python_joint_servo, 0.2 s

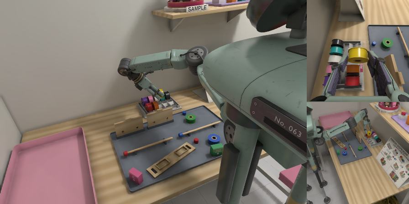R joints 8 112 -112 70 -87 110 138, 807 102 134, 4 -64 -77, -100 -7 1, 54. Torso joints 618. Base. Camera -148 392 668, 83 -23 -51, -30 -95 -7
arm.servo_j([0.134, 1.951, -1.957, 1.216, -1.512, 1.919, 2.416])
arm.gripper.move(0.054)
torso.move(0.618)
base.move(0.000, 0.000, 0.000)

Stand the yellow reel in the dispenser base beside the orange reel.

arm.servo_j([0.076, 1.908, -2.026, 1.128, -1.581, 1.918, 2.370])
arm.gripper.move(0.044)
